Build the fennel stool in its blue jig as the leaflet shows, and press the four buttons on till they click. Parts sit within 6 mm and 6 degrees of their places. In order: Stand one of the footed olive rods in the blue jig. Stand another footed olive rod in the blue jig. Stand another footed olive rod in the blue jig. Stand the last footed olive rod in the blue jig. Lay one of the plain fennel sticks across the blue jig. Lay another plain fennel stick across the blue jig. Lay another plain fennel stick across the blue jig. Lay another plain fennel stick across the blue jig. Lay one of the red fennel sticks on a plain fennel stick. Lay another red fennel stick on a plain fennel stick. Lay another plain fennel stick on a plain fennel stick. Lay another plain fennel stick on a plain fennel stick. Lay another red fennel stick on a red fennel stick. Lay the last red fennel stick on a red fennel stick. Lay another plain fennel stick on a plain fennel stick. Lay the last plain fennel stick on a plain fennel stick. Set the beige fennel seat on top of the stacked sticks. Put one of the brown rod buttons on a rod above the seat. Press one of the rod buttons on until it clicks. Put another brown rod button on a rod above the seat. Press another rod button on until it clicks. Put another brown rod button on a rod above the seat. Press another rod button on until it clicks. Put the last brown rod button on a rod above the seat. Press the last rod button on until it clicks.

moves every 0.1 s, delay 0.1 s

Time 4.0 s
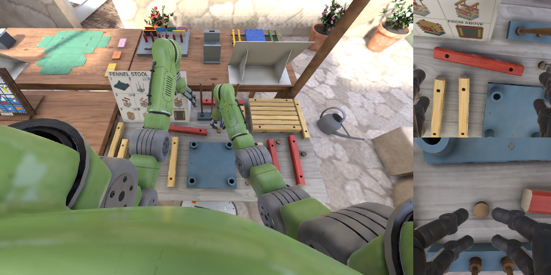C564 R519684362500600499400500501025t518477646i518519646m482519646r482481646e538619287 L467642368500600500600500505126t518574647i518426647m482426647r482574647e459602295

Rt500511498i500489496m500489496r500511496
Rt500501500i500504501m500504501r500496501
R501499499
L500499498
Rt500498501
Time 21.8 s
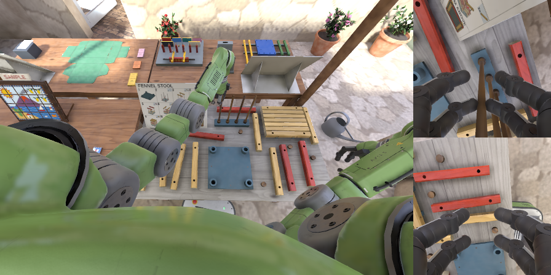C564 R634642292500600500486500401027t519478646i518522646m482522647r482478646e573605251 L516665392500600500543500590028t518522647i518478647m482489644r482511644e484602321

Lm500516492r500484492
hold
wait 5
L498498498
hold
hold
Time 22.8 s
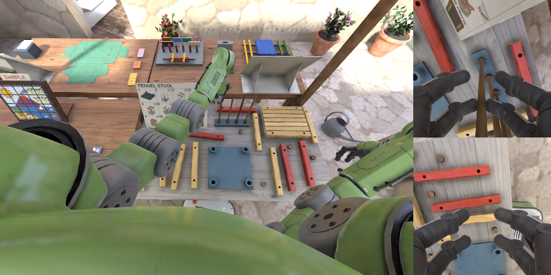C564 R634642292500600501486501401027t519478646i518522646m482522647r482478646e573605251 L517665391500600500543500590028t518522647i518478647m482489643r482510643e483602321

hold
L498498499
L498496499
L499493499
L499490498
L499486497
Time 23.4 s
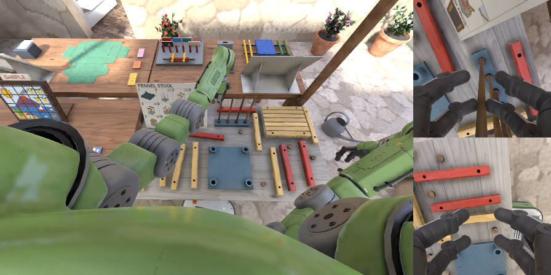C564 R634642292500600500486500401027t519478646i518522646m482522647r482478646e573605251 L516664391500600500543500590028t518522647i518478647m482489643r482510643e483602321

L499485495
L501483490
L502483483
L504484476
L506486468
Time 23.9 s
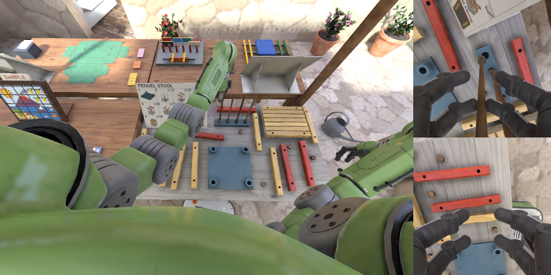C564 R634642291500600500486500401027t519478646i518522646m482522647r482478646e573605251 L517655387500600501543499590028t518522647i518478647m482489643r482510643e483603318

L507488461499501500500
L509490455
L510493450499502501500
L512494447
L514495447499502500500
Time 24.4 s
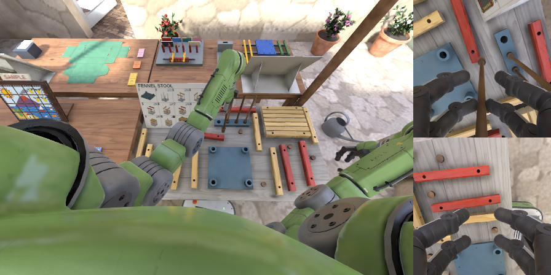C564 R634642292500600500486500401027t519478646i518522646m482522647r482478646e573605252 L522650365500600501545499589028t518522647i518478647m482489643r482510643e482610304

L515496446498502500500
L516497447498502500500
L518498447499502500500
L520500448499503501500
L521501448499503501500
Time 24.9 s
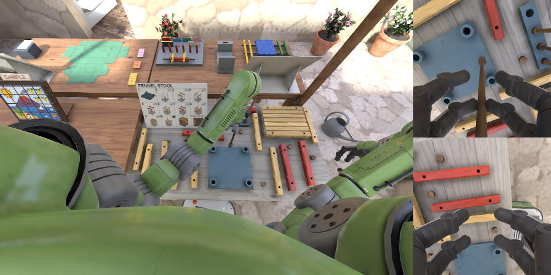C564 R634642292500600500486500401027t519478646i518522646m482522647r482478646e573605252 L531649338501600501548499588028t518522647i518478647m482489643r482510643e481614287

L522501449499502500500
L523501449499502500500
L523502450
L522503450499501500500
L521503454
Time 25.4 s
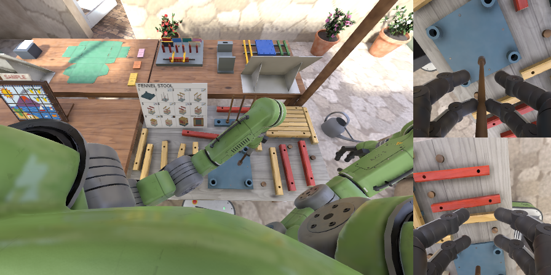C564 R634642292500600500486500401027t519478646i518522646m482522647r482478646e573605252 L544650312500600501551500586028t518522647i518478647m482489643r482510643e482615275

L520504458
L517504464
L513503470
L509503478
L506502484
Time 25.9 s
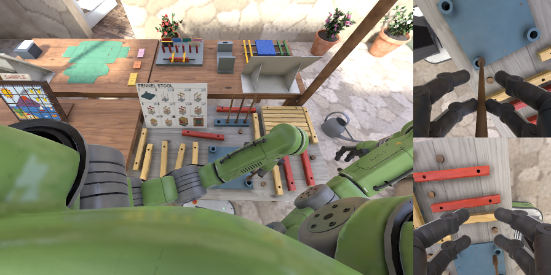C564 R634642292500600500486500401027t519478646i518522646m482522647r482478646e573605252 L553652293499600501551500586028t518522647i518478647m482489643r482510643e485617269

L504502490
L502500494
Le493482497
Le492481498
L498500499
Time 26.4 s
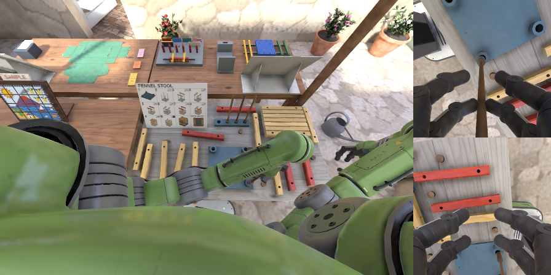C564 R634642292500600501486501401027t519478646i518522646m482522647r482478646e573605252 L555652289500600500551500586028t518522647i518478647m482489643r482510643e486618268

hold
hold
L499500500
L499501500
L499501500e500499500
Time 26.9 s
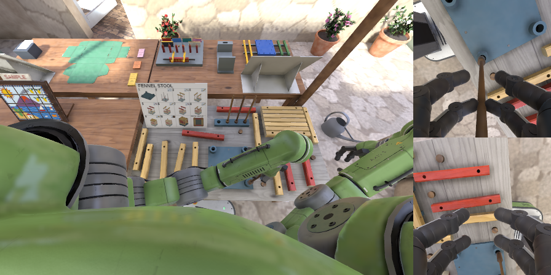C564 R634642292500600501486501401027t519478646i518522646m482522647r482478646e573605252 L555653289500600500551500586028t518522647i518478647m482489643r482510643e486618268

L499502500e500499500
L499502500e500499500
L499502500e500499500
Re500501500 L499502499e498498500
Re501502500 L498503499e498499500
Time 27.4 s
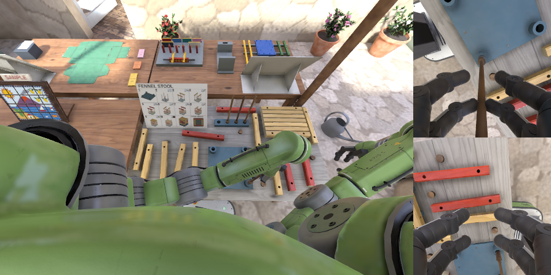C564 R634643292500600500486500401027t519478646i518522646m482522647r482478646e573605252 L555655289500600500551500586028t518522647i518478647m482489643r482510643e486618268

L498502499
L499502499
hold
hold
hold
L498508499
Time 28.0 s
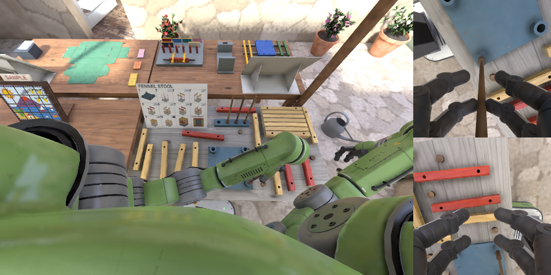C564 R634643292500600500486500401027t519478646i518522646m482522647r482478646e573606252 L555656289500600500551500586028t518522647i518478647m482489643r482510643e485619268

L499517499
L499518499
L499514499
L499507499500500499500
L498502499
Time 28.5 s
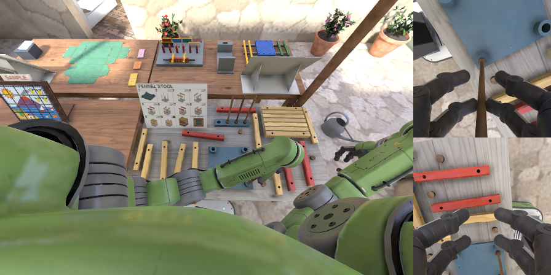C564 R634643292500600501486500401027t519478646i518522646m482522647r482478646e573606252 L555663289500600500551500586028t518522647i518478647m482489643r482510643e485623267

hold
hold
Lm500496499r500504499
Lm500492498r500508498
hold
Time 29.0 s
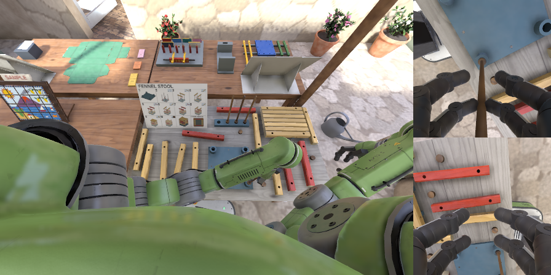C564 R634643292500600501486501401027t519478646i518522646m482522647r482478646e573606252 L555664289500600500551500586028t518522647i518478647m482489643r482511643e484624267

Lm500491499r500509499
Lm500490503r500511503
Lm500494504r500507504
Lm500498503r500502503
Lm500500502r500500502
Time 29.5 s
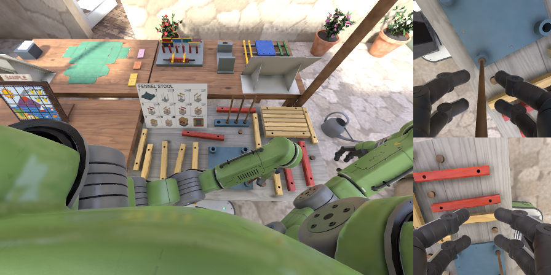C564 R634643292500600501486501401027t519478646i518522646m482522647r482478646e573606252 L555664289500600500551500586028t518522647i518478647m482475644r482525644e484624267

hold
Lm500500501r500500501
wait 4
L499500500
hold
hold
hold
L499485499i500501499
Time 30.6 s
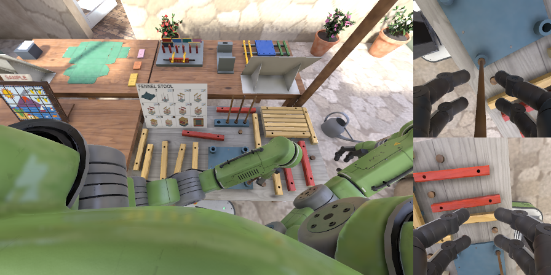C564 R634643292500600501486500401027t519478646i518522646m482522647r482478646e573606252 L555664289500600500551500586028t518522647i518478647m482475646r482525646e484624267

L499470499i500500499m500503501r500497501
L499460499i500499500
L497461500i500499501m500502500r500498500
L490472507
L481488515
